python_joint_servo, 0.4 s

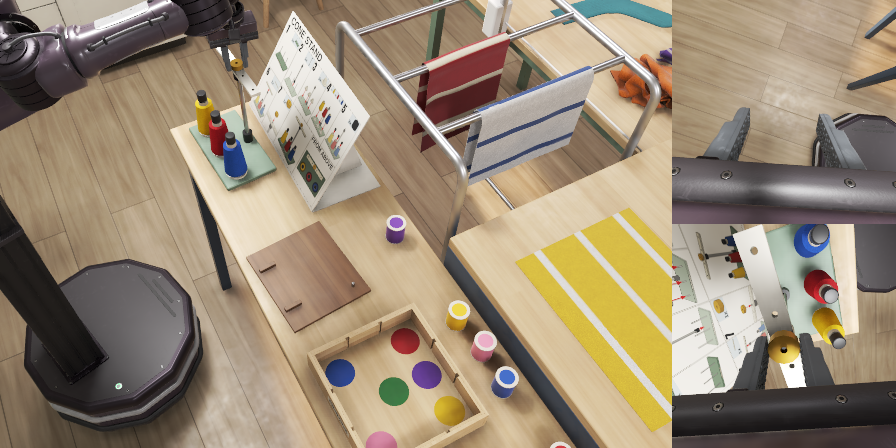R joints 103 24 -115 86 -72 13 84, 530 -119 276, 0 0 -100, -92 39 0, 29. L joints 60 117 -124 120 -5 -8 -104, 228 478 132, 42 0 -91, 0 -100 0, 64. Torso joints 884. Base. Camera -126 -1197 1327, 39 44 -81, 74 -67 0
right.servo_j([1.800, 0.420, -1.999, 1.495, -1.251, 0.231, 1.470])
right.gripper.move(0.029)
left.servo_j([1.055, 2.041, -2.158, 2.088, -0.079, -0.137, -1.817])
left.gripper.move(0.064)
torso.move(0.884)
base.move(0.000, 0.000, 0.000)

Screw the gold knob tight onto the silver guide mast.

right.servo_j([1.793, 0.420, -1.991, 1.491, -1.258, 0.227, 1.846])
right.gripper.move(0.018)
left.servo_j([1.055, 2.043, -2.158, 2.091, -0.078, -0.138, -1.818])
